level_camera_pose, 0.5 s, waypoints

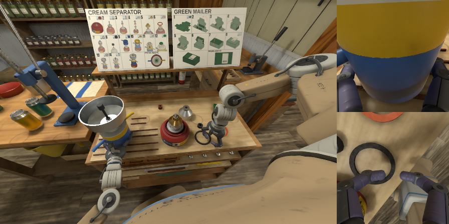R 228 568 307, 0 100 0, 55 0 -83, 23, tips 0 -21 130, 0 19 130. L -282 554 329, -25 18 95, 97 0 26, 126, tips 0 73 146, 0 -72 146. Base. Head -24 47. Camera 606, 0 73 68, 100 0 0
R557642327500600500555500417023t500500500i500500500 L430638332475518595597500526126t500500500i500500500 B500500500 E500500

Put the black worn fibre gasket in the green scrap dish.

R557649327500600500555500417024 L429638332475518595597500526114t500451504i500566499
